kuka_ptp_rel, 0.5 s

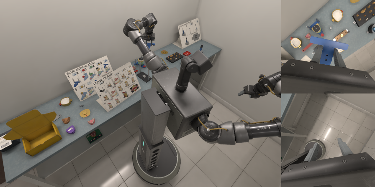R joints 122 34 -96 112 -68 18 -59, 519 -135 354, 23 34 -91, 82 -57 0, 62. L joints 30 129 -41 98 -70 24 -44, 224 740 334, 13 17 -98, 81 -59 0, 35. Torso joints 778. Base. Camera -388 -414 1102, 27 59 -76, 91 -41 0

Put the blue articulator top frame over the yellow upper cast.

R: PTP_REL {A1 0.01, A2 0.14, A3 0.02, A4 0.12, A5 0.01, A6 -0.01, A7 0.00}
L: PTP_REL {A1 -0.09, A2 -6.73, A3 -5.41, A4 -5.26, A5 0.66, A6 -7.36, A7 14.69}
L: GRIP(25.6)
